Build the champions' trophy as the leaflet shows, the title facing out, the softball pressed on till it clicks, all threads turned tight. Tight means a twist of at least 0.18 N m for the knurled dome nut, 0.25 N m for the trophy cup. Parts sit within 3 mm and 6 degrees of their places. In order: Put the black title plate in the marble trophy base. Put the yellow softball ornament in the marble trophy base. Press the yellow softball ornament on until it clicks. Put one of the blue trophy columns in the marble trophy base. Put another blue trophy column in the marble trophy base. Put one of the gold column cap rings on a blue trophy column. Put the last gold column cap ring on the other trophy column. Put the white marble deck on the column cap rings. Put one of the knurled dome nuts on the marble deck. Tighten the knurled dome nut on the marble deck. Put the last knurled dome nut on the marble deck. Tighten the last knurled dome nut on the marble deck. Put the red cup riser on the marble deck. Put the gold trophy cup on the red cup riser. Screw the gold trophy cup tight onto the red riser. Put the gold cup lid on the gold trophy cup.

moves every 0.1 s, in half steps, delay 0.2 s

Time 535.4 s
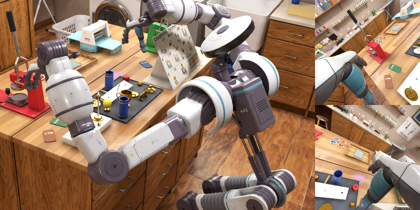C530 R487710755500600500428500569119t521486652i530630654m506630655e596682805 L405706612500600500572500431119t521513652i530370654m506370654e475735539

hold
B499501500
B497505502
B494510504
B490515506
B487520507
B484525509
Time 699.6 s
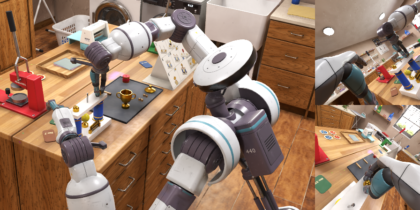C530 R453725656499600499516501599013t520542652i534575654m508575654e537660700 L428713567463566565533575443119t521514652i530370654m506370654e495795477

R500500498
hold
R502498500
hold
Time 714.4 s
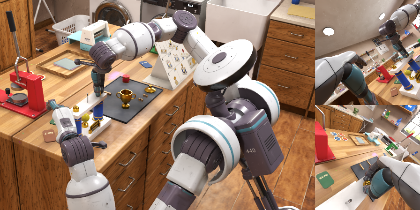C530 R453725657499600499511501599013t522542653i534575654m508575654e538661702 L428713567463566565533575443119t521514652i530370654m506370654e495795477

hold
hold
R502498500500500500500
hold
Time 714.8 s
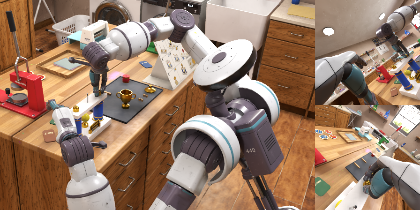C530 R453725657500600500517500599013t522542653i534575654m508575654e537660700 L429713568463566565533575443119t521514652i530370654m506370654e495795477

hold
Rt502525490m500487494
R500500500
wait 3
R502496500t501518494i498491497m500491496
R502494500t500505499i499497499m500497499
R502492500t500499500i500501500m500501500
R502488500500492500500
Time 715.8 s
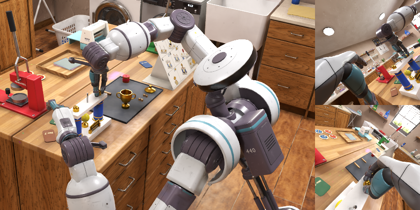C530 R453725657500600500517501599013t522541652i534575654m508575654e537660700 L429713568463566565533575443119t521514652i530370654m506370654e495796477

R502490498500454500500i500501500m500501500
R502494498500412500500t500500499e554498553
R502500500500392500500t500497500i500503500m500502500
R502500500500386500500t500494500i500506499m500506499e580524584
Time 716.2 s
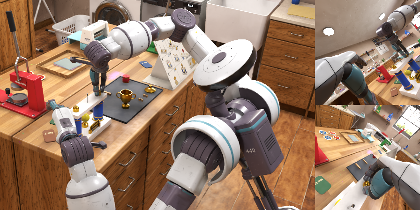C530 R453724656500600500495500600017t522540653i534577654m508578655e543659706 L429713567463566565533575443119t521514652i530370654m506370654e495796477

R502502500500386502500t500494501i500507500m501508499
R502502502498388502500i500504501m501504500e583554588
R504502503498394502500t499498501
R504500503498402502500e562566567
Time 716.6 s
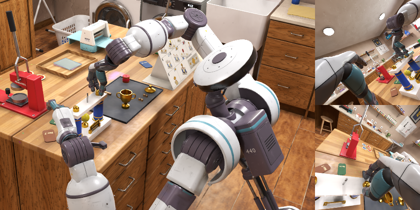C530 R454724656501600501423500564030t522534653i534583654m508584654e558667723 L429713568463566565533575443119t521514652i530370654m506370654e495796477

R502502502496408501500
R500502502496412499500
R499504504496416499500e517566531
R497502504496418499500
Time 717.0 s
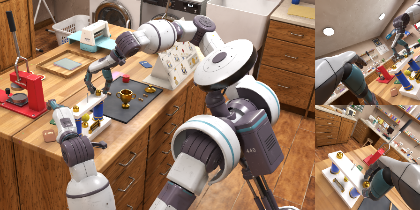C530 R454724657501600501400501499031t521532654i534584655m509584654e567680734 L429713568463566565533575443119t521514652i530370654m506370654e495796477

R498500502496418499500
R498502500498418500500e471562502
R498504500498414498500
R498504500498412498500t500502500i499498500
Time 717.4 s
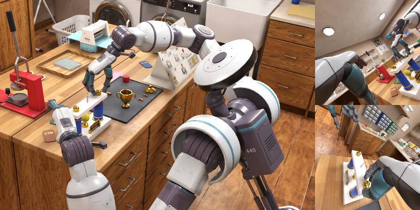C530 R454723657500600501418500442031t521532654i534584655m509584654e565693736 L429713568463566565533575443119t521514652i530370654m506370654e495796477

R498504500496432497500t500506500i499495500m500496500e451540480
R498506498498466498500t500509500i500492500m500493500
R500504498t500506500m500490500
Rt500501500i500494500m500495500
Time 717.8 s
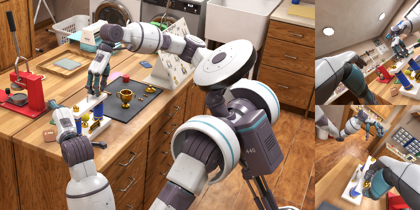C530 R454724658499600500459499409025t521536654i533580655m509582654e556701733 L428713568463566565533575443119t521514652i530370654m506370654e495795477

R500502498500524498500t501503499i500498499m500500499
R500502500500560498500t502517495i499492497m500494497
R504500501500582500500t504530489i498488495m499489494e561446522
R504498499500586502500t505536485i497484494m499485493
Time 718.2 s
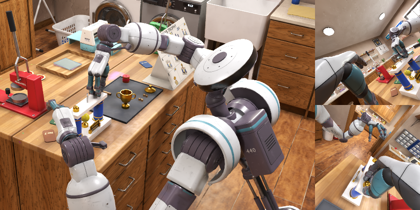C530 R454725657501600501449501414018t521538654i534575655m509577654e560698734 L429713568463566565533575443119t521514652i530370654m506370654e495796477

R503498496499584504500t506534486m499485493
R501496496499582504500t508532487i496484494
R499496496500580502500e512432486
R498496498500580502500e489450478
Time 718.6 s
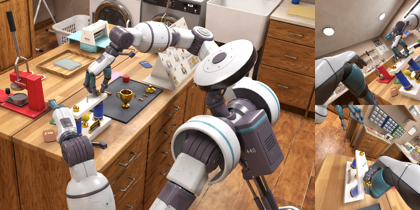C530 R454725657501600500409501459013t518542652i534574654m509576654e568686736 L429713568463566565533575443119t521514652i530370654m506370654e495796477

R499496496502584502500e467482479
R498496498502592500500
R496496497500598500500
R497496495502606500500e431440434
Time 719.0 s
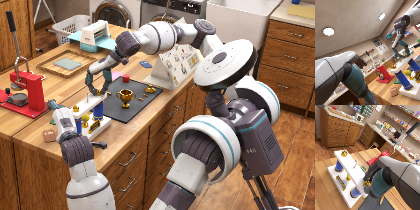C530 R454725657500600499402501518013t518542652i534575654m508576654e563679731 L429713568463566565533575443119t521514652i530370654m506370654e495795477

R496496497502612500500
R496496497502614498500e415452413
R496496497502614498500e422448407
R498496500502614498500t509533487i497483494e431444402
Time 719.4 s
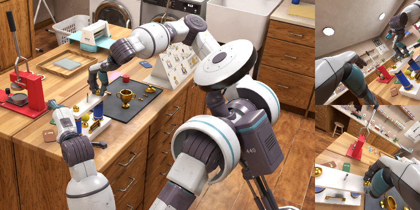C530 R454725657500600498442501582013t519542653i534575654m508576654e548669717 L429713568463566565533575443119t521514652i530370654m506370654e495795477

R498496500502600498500t506522493i498489496m500490496e447450413
R498496500502560498500t501505498i499497499m500498499
R500494500t500499500i499500500m500501500
R502492502i500501500
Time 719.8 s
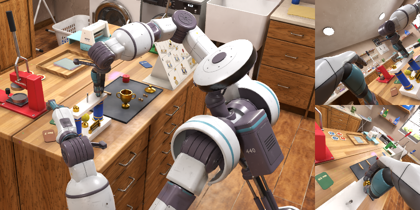C530 R453725656499600499513501599013t519542653i534575654m508576654e537660701 L429713567463566565533575443119t521514652i530370654m506370654e495795477

R502490500500486498500t501500500
R500492498500448498500t500501500i500501500m500501500e532488525
R502496498500410500500t500498500i500503500m500504500e558496556
R504498501500394502500t501493500i499507500m500508500
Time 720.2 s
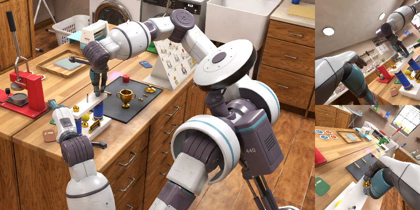C530 R453724657500600500509500600018t519539653i534577655m508578654e540659703 L429713568463566565533575443119t521514652i530370654m506370654e495795477

R504500503500392502500t502493500m500508500e578526583
R502502502500392502500m501504500
R502502500498392500500i500501500m501499500e580554586
R504502503498396500500
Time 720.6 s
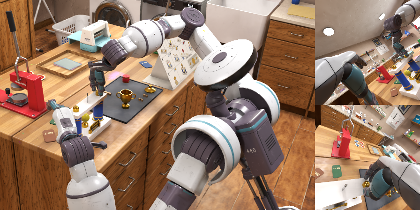C530 R454723657501600501438500578031t520533653i533584655m508586654e554663718 L429713568463566565533575443119t521514652i530370654m506370654e495796477

R504502503498400502500t501500500m500498500e562568567
R501502504496408501500
R500502502496414501500
R498502502496416499500e515566531
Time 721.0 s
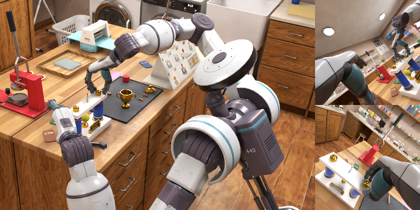C530 R454724657501600502401500515031t521532653i533584655m509584654e566676732 L429713568463566565533575443119t521514652i530370654m506370654e495796477

R500502502496416499500
R500502502496416499500
R497504504496416497500e469564501
R498504502498416498500
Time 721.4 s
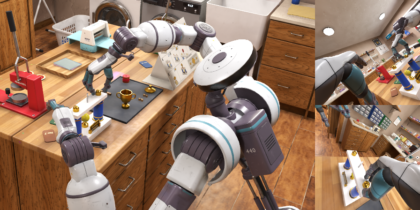C530 R454723657500600501411500455031t521532653i533584655m509584654e567690736 L429713568463566565533575443119t521514652i530370654m506370654e495796477

R498502500498412498500
R498504500499404496500e424548466
R496502497499410496500t500502500i500497500m500498500
R497506495498446498500t500505500i500493500m500495500
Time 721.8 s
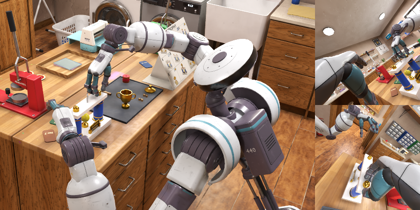C530 R454724658499600501454500411031t521532653i533584655m509584654e556701733 L429713568463566565533575443119t521514652i530370654m506370654e495795477

R500506498t500508500i500491500m500492500
R504504501501498496500t500510500i500494500m500490500
Rt500499500i500494499m500495500
Rt501506498m500497498
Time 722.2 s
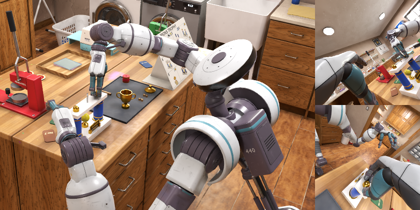C530 R454724657499600500486500401019t521538653i533577655m509578654e549704729 L429713568463566565533575443119t521514652i530370654m506370654e495795477

Rt503520493i499490496m499491495
Rt504532487i498486494m499486493
Rt503529489i498487495m499488494
R500498500500512500500t502523493i498490497m500489496
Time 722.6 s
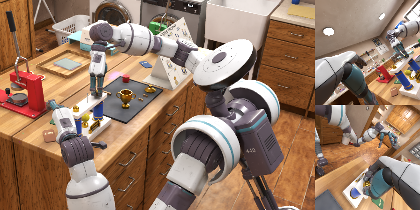C530 R454725657500600500486500401015t521539653i534573654m509576654e549704729 L429713568463566565533575443119t521514652i530370654m506370654e495795477

R500498500500550500500t503524491i497489496m499488495e543482525
R502498498502584500500t502522493i497490497m499490496
R502498498500594502500e574450534
R500498500499590504500t504525491i498488496m500488495
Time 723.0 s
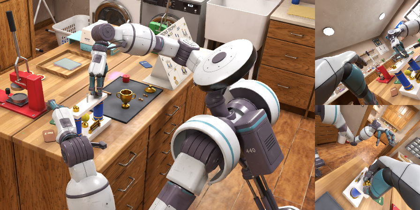C530 R454725657501600500463501407014t521541652i534573654m508576654e557700733 L429713568463566565533575443119t521514652i530370654m506370654e495796477

R500498500499586504500t505530489i498486495m500486494
R500498500500582502500t505531488i497485494m500485493e540432502
R500498498500582502500
R500496498502580502500
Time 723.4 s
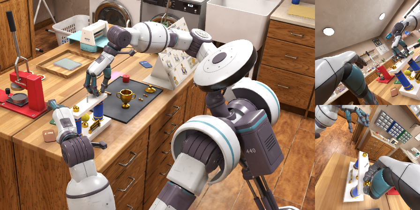C530 R454725657501600500414501449013t521541652i534573654m509576654e567688736 L429713568463566565533575443119t521514652i530370654m506370654e495796477

R500496498502574502500
R498496500500572502500e486442471
R498496500500572500500
R498496500502570500500
